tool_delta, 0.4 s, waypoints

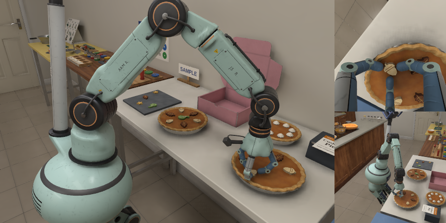R 270 527 604, 1 100 -1, 59 0 81, 32, tips 0 -25 132, 21 11 132, -21 11 132. Base. Camera 564, 0 45 89, 100 1 0

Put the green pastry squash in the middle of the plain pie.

R567527475499500509511t500495501i504503500m495504501 B500500500
